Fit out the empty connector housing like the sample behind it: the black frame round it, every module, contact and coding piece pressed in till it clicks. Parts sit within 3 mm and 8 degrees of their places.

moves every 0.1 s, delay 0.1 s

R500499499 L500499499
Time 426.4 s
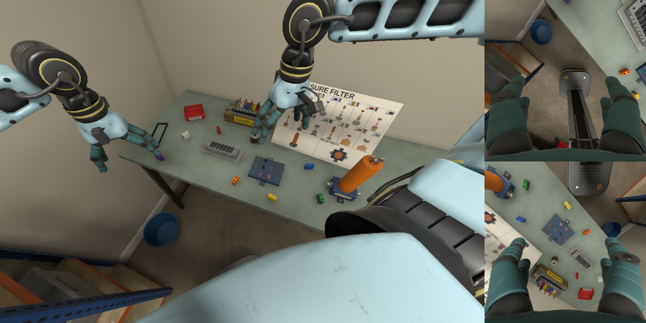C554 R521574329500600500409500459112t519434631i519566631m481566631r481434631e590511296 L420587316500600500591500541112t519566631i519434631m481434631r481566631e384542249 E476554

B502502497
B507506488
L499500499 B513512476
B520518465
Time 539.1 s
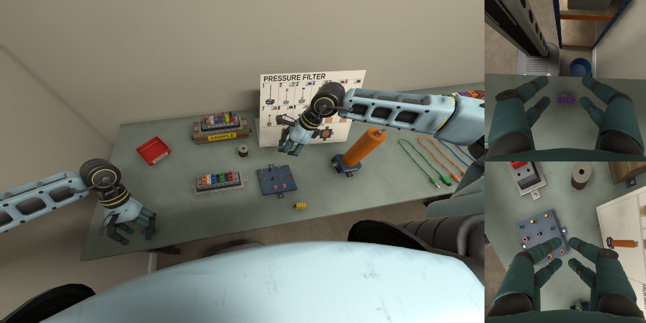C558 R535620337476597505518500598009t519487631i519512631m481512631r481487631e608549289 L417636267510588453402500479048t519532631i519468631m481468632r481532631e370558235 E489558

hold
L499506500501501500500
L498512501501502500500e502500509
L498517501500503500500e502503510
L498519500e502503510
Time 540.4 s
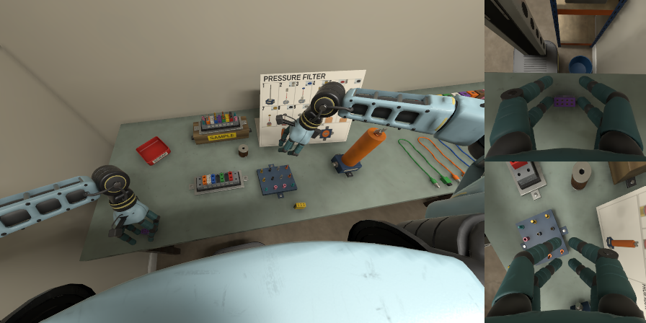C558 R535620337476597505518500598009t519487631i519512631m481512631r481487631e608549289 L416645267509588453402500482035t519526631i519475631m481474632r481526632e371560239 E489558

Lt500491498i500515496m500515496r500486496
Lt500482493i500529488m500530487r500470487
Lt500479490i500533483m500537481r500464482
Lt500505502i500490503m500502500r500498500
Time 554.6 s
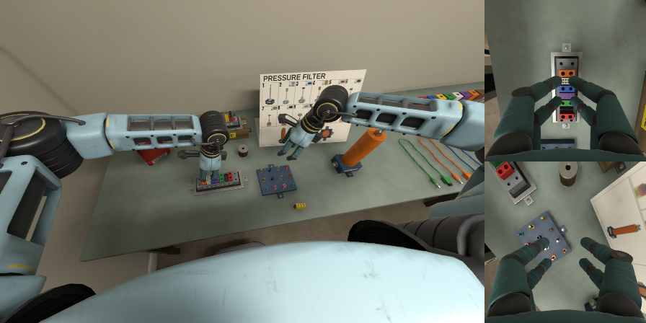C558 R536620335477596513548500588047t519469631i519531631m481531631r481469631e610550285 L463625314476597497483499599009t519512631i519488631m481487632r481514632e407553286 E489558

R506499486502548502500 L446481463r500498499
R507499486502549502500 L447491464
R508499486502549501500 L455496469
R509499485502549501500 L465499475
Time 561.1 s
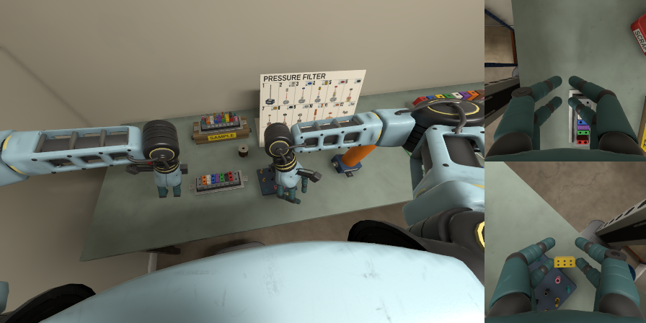C558 R537626298543588478454500411028t519478631i519522631m481524632r481476631e588559306 L441620299475597496483500599009t519512631i519488631m481487631r481512631e386549270 E489558

R477498512500452500500m500490497e460485521
R476499512500451500500r500510498e460479519
R476499512500451500500m500490497e463480515
R476500512500451501500m500489497r500511498e467481511
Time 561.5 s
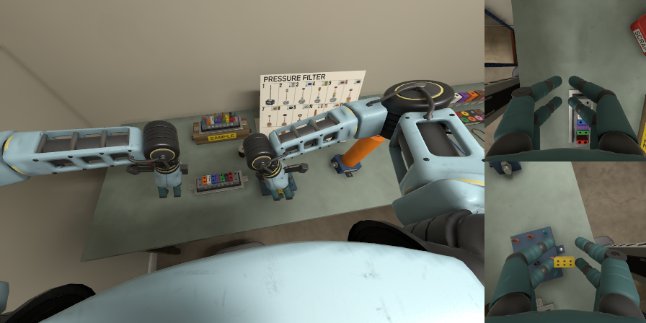C558 R531627302548588500500500400028t519478631i519522631m481524631r481476631e578556311 L441620299475597496483500599009t519512631i519488631m481487631r481512631e387549270 E489558

R476499512500452501500
R475499512500452501500r500512497
R474499512500452500500m500489497
R474499512501451500500m500488497r500513497
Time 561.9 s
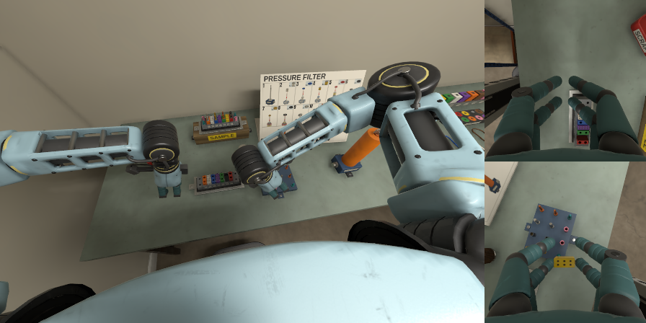C558 R522626306541588524552500414028t519478631i519522631m481524631r481476632e568550315 L441620299476597496483500599009t519512631i519488631m481487631r481512631e387549270 E489558

R474500511500451500500
R473500511500451501500r500513496e500491500
R473500510500451501500m500487496r500514496
R473499510500451501500
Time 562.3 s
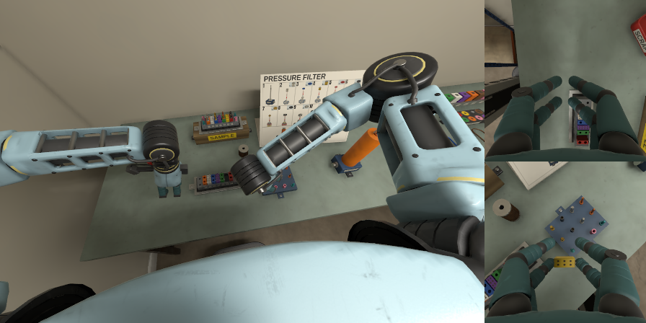C558 R513627311523588542589499454028t519478631i519522631m481524631r481476632e565547315 L441620299476597496483500599009t519512631i519488631m481487631r481512631e387549270 E489558

R473499510500451501500
R473499509500452501500m500486496r500515495
R473499508500452501500
R473499508500451501500e515484494
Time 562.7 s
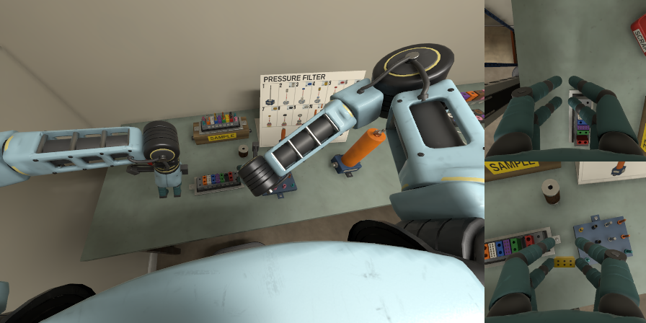C558 R504627314497588548600500506028t519478631i519522631m481524631r481476632e567543315 L441621299476597496483500599009t519512631i519488631m481487631r481512631e387549271 E489558

R473499508500451501500m500485496r500515495e513483493
R473499507500451501500m500485495r500516495e514483494
R473499507500451501500e515493494
R474498507500451501500m500484495e515499495
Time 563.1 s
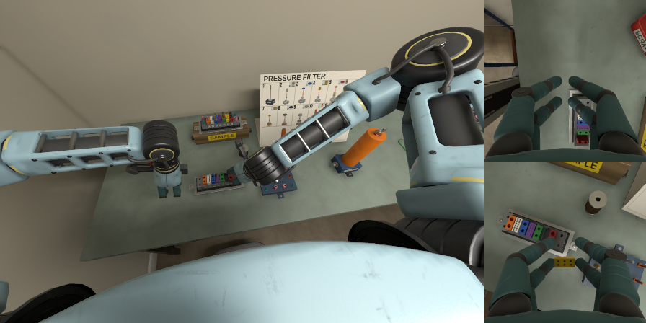C558 R493627317471588537578499563028t519478631i519522631m481524631r481476631e572537313 L441620299476597496483500599009t519512631i519488631m481487631r481512631e387549270 E489558

R474499506500451501500e513505497
R475499506500451501500m500483495r500517494e508507499
R475499506499451501500e501506501
R475499506499452502500e494508503 Le500497502
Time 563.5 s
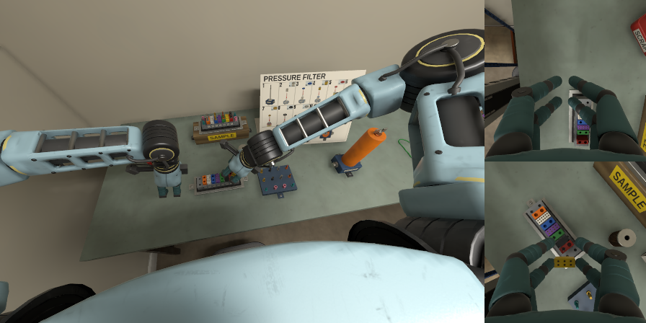C558 R484627318457589516534499594028t519478631i519522631m481524631r481476631e574538312 L441620299476597496483500599009t519512631i519488631m481487631r481512631e386549270 E489558

R476498506499456502500m500482494r500518494e489511505
R479500505500462502500e487516506
R485506502500472502500e490516505
R491512500500482502500m500481494
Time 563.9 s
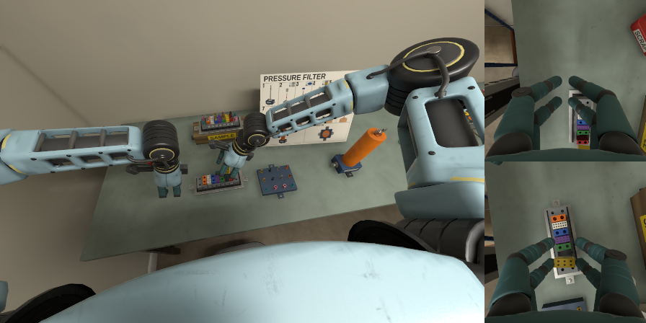C558 R478627319453588497494500600028t519478631i519522631m481524631r481477631e571541313 L441620299476597496483500599009t519512631i519488631m481487631r481512631e387548270 E489558

R496511499500490501500
R499507499r500519494
Rm500480494
hold
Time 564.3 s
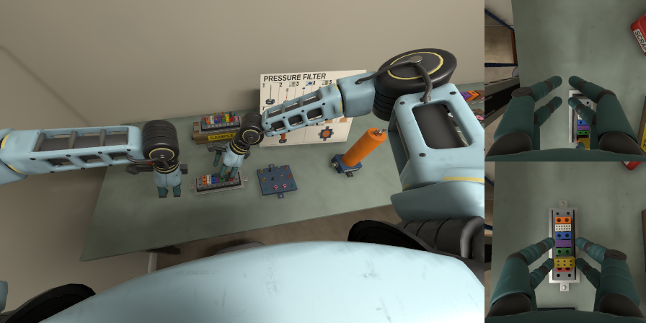C558 R476630319453588491482500598028t519478631i519522631m481524631r481477631e569545314 L441620299476597496483500599009t519512631i519488631m481487631r481512631e387548270 E489558

Rm500480493r500520493
Rm500479493
R501502498503500499500
R501507495509500497500
R500511492513500495500r500521493
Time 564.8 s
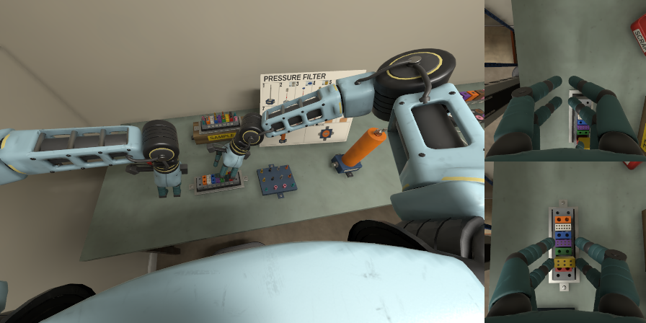C558 R476631319453588493482499598028t519478631i519522631m481524631r481477631e569545314 L441620299476597496483500599009t519512631i519488631m481487631r481512631e387548270 E489558

R499513490515500494500m500478493e481495503
R499511492514500494500e486503503
R499508495m500478492
R500505497
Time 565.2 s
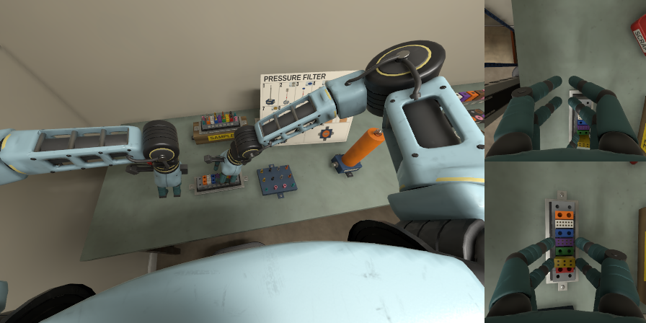C558 R477635317459591506481485597028t519478631i519522631m481524631r481477631e564543315 L441620299476597496483500599009t519512631i519488631m481487631r481512631e387549271 E489558

R500503498m500477492r500522492
R500502498
R499501497
R499500497499500501500m500476491r500523492
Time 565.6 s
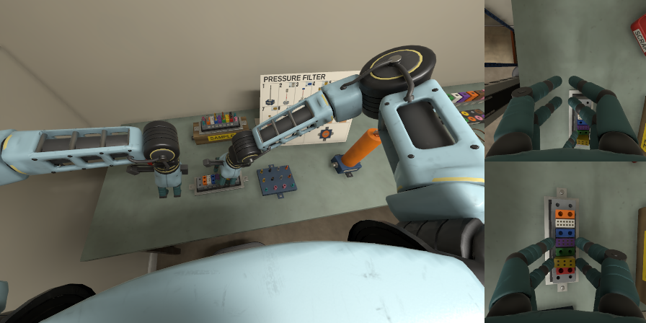C558 R476637317460591508481483597028t519478631i519522631m481524631r481477631e563545315 L441620299476597496483500599009t519512631i519488631m481487631r481512631e387549271 E489558

R501500498497500504500
R503501500494499507500
R505502503489499507500
R504502505487500506500m500475491r500523492
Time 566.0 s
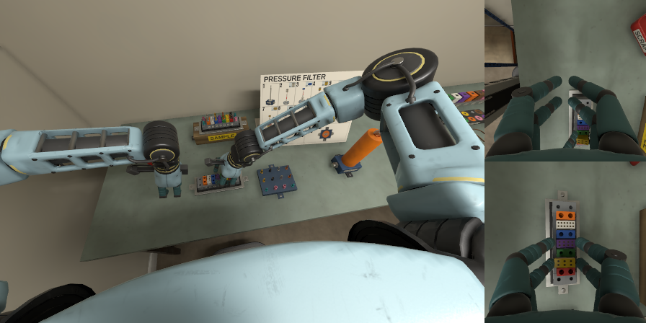C558 R476637317456590505481486597028t519478631i519522631m481524631r481477631e564545315 L441621299476597496483500599009t519512631i519488631m481487631r481512631e387549270 E489558

R503502505487500503500
R501501504490500502500m500475490
Rm500474490r500524491
hold
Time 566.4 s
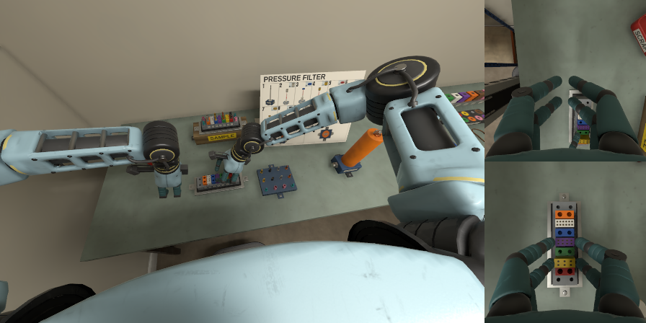C558 R477637319453588492482499598028t519478631i519522631m481523631r481477631e568549315 L441620299476597496483500599009t519512631i519488631m481487631r481512631e387549271 E489558

hold
R500500499499501500500m500474490
Rr500525491
hold
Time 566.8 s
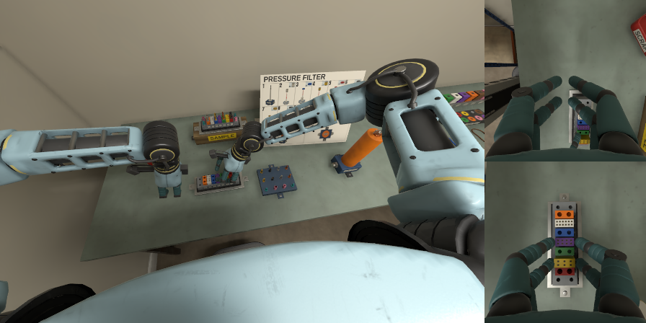C558 R477637319453588491482500598028t519478631i519522631m481523631r481477631e568549315 L441620299476597496483500599009t519512631i519488631m481487631r481512631e387549271 E489558

R501500499500500500500m500473489r500525490
hold
R501502499r500526490
R500504499
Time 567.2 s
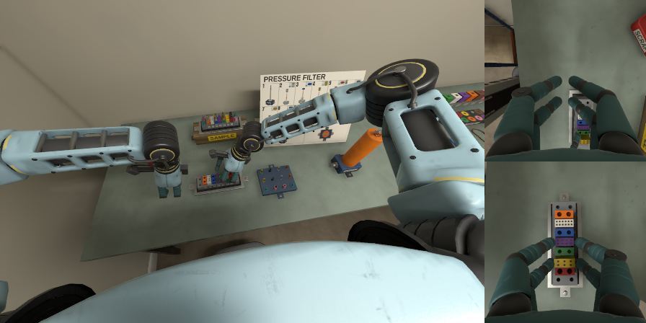C558 R477637319453588491482500598028t519478631i519522631m481523631r481477631e568549315 L441620299476597496483500599009t519512631i519488631m481487631r481512631e387549271 E489558

R500506499m500472489
R500507499
R500507499
Rr500527490
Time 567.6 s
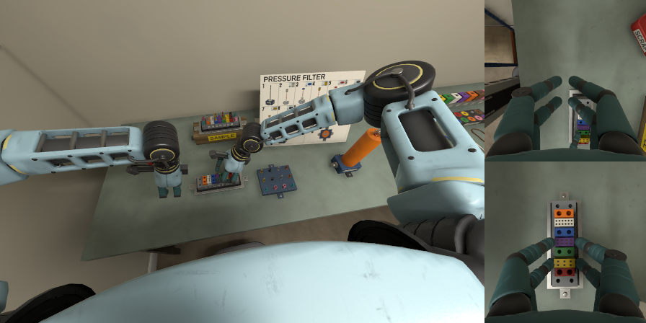C558 R477639319453588491482500598028t519478631i519522631m481523631r481477631e567550315 L441620299476597496483500599009t519512631i519488631m481487631r481512631e387549271 E489558

Rm500472488r500527489
R500501499m500471488
hold
Rr500528489
hold
Rm500471488
Rr500528488
Rm500470488r500529488
Rt500490500i500510500m500480492r500519492
Rm500482492r500518492
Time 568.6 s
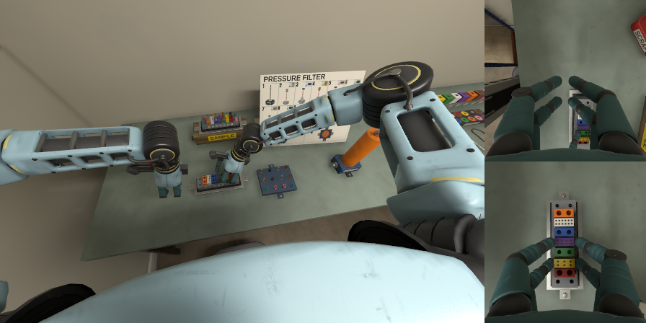C558 R477639319453588491482500598028t519478631i519522631m481523631r481477631e567550315 L441620299476597496483500599009t519512631i519488631m481487631r481512631e387549271 E489558

Rm500483493r500516493
Rm500485494r500515494
Rm500487494r500514494
Rm500488495r500513495
Rm500490496r500511496
Rm500491497r500510497
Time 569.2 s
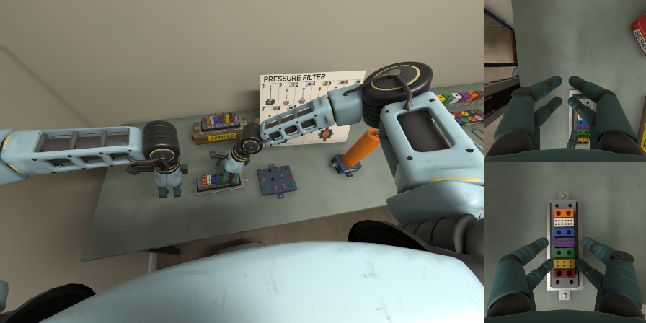C558 R477639319453588491482500598047t519468631i519532631m481525630r481475630e567550315 L441620299476597496483500599009t519512631i519488631m481487631r481512631e387549271 E489558

Rm500493498r500509498
Rm500494499r500507498
Rm500495499r500506499
Rm500497500r500504499
Rm500498500r500503500
Rm500499500r500502500
Rm500501500r500501500
Rm500502501r500499501
Rm500503501r500498501
Rm500504501r500497501
Rm500505501r500496501
Rr500495500
Rr500496500
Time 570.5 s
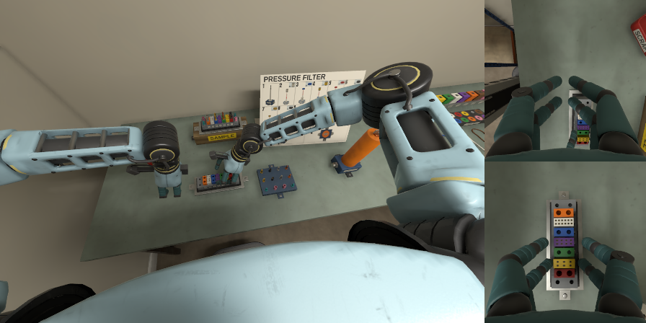C558 R477639319453588491482500598047t519468631i519532631m481529631r481472631e567550315 L441620299476597496483500599009t519512631i519488631m481487631r481512631e387549271 E489558

Rm500502500
hold
hold
R501494499
R501489498500500499500
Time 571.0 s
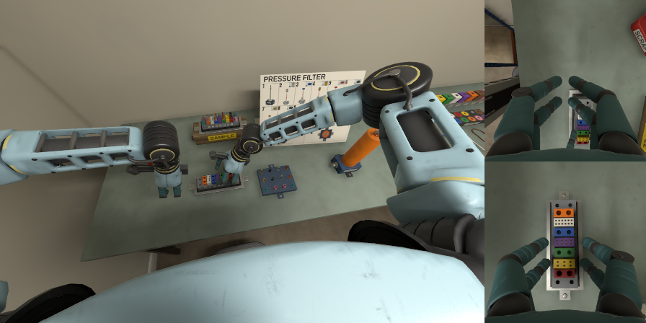C558 R477639319453588491482500598047t519468631i519532631m481532631r481468631e567550315 L441620299476597496483500599009t519512631i519488631m481487631r481512631e387549271 E489558

R499486498502500492500e486484502
R497488497503500484500e472476503
R496492498504500480500e463476503
R496496498504500481500t500506500i500494500m500494500r500506500
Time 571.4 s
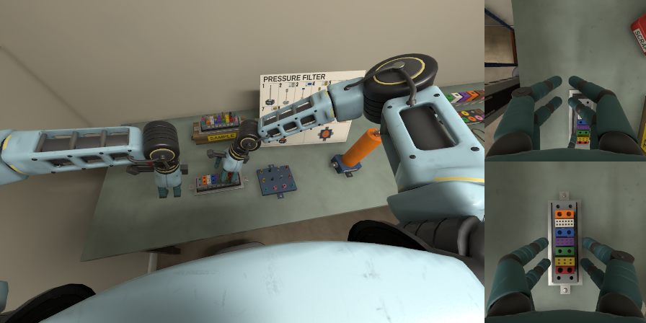C558 R476636318459591492482500598048t519468631i519532631m481532631r481468631e564546315 L441620299475597496483500599009t519512631i519488631m481487631r481512631e386549271 E489558

R498499498503500487500t500512500i500488500m500488500r500512500
Rt500512500i500488500m500488500r500512500
R501500499500500497500t500513500i500488500m500487500r500512500
Rt500502500i500497500m500496500r500503500
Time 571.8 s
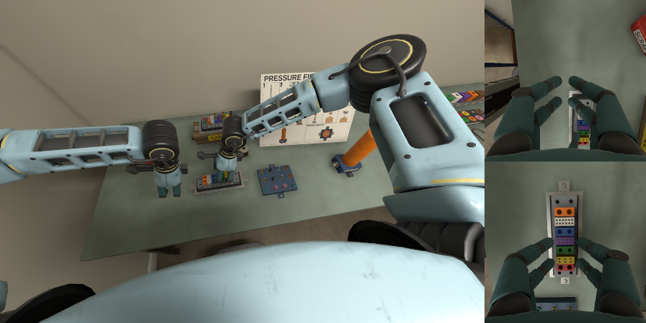C558 R476635318475597496482499598026t519479631i519522631m481522631r481478631e555541316 L441620299476597496483500599009t519512631i519488631m481487631r481512631e387548270 E489558

Rt500511496i500484494m500484494r500516494
Rt500504500i500495500m500495500r500505500
hold
Rt500503499i500494498m500494498r500505498
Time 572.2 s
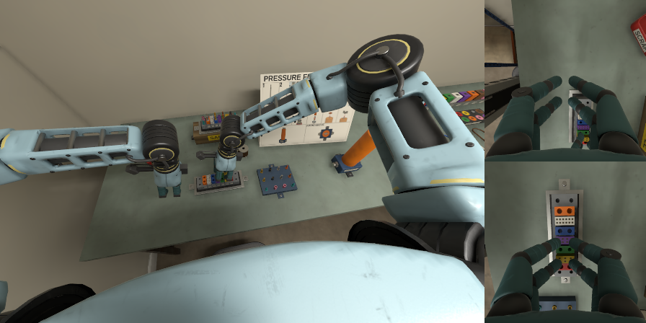C558 R476635318476597495482500598007t519488630i519511629m481511629r481489629e555541315 L441620299476597496483500599009t519512631i519488631m481487631r481512631e387548270 E489558

Rt500518491i500473485m500473485r500526486
Rt500499500i500501501m500501501r500499501
R501502499t500495503
R501504499
